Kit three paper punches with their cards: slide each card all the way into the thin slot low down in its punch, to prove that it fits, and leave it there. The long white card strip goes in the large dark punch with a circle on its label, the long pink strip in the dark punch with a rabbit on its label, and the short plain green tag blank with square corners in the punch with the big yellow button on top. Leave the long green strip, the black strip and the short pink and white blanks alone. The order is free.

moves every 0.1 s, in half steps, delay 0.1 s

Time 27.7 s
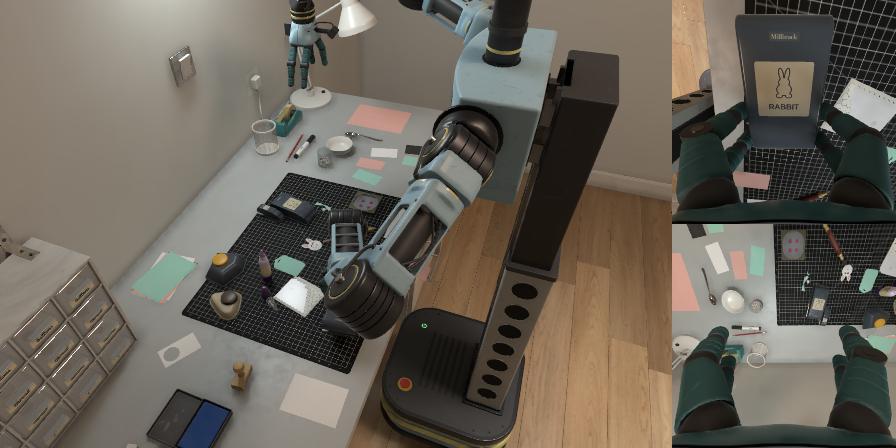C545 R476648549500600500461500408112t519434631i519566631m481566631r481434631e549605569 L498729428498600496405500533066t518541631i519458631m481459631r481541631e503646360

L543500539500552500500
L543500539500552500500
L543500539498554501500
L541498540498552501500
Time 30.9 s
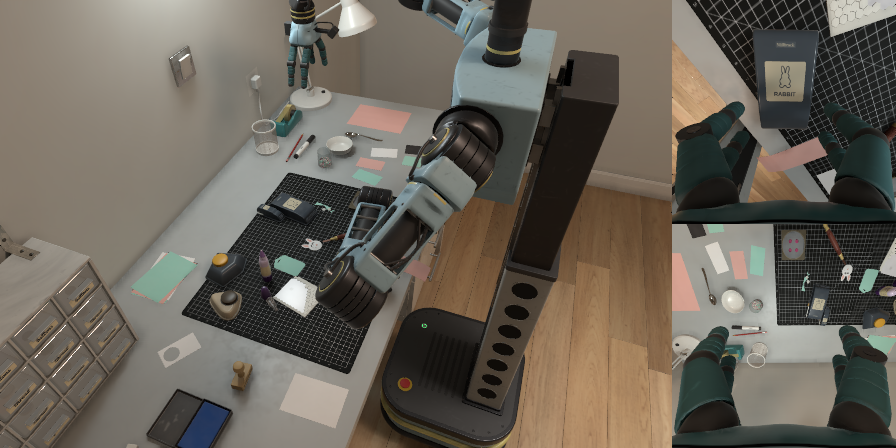C545 R476648549500600500461500408112t519434631i519566631m481566631r481434631e549605569 L511729443496600497441500581082t518549631i519451631m481451631r481549631e500657371

L500518500
L499536498498500501500
L499546498
L499548498
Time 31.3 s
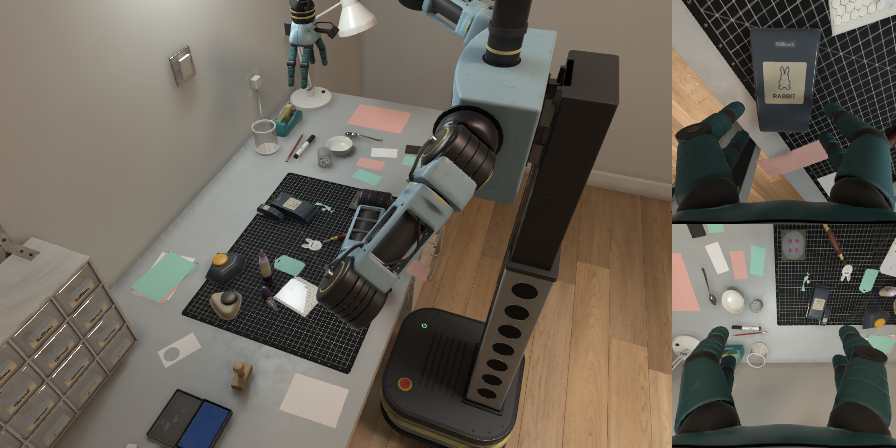C545 R476648549500600500461500408112t519434631i519566631m481566631r481434631e549605569 L511732443496600497441500581082t518549631i519451631m481451631r481549631e500657372

L500544500
L502538499501500502500
L502526499
hold
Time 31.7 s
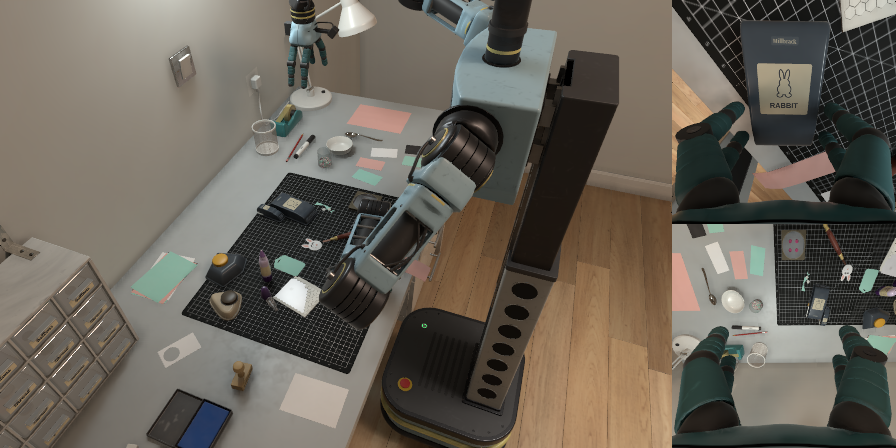C545 R476648549500600500461500408112t519434631i519566631m481566631r481434631e549605569 L511739443496600496441500581082t518549631i519451631m481451631r481549631e501660373

L502506499
hold
hold
hold
Lt500494500i500506500m500507500r500494500
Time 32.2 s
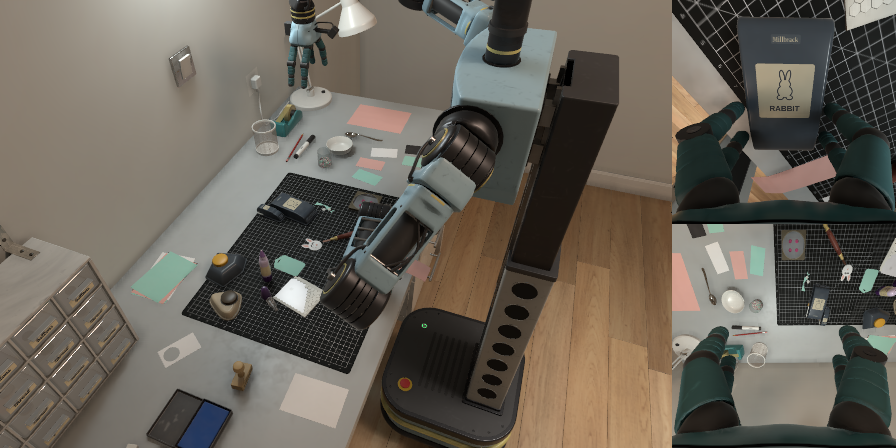C545 R476648549500600500461500408112t519434631i519566631m481566631r481434631e549605569 L511740443495600496441500581082t518549631i519451631m481451631r481549631e501660373

Lt500488500i500512500m500513500r500488500
Lt500488500i500512500r500488500
Lt500497500i500506500m500506500r500494500
Lt500485498i500524497m500525497r500476497
Lt500472495i500542489m500543489r500458489
Lt500466492i500550483m500551483r500450483
hold
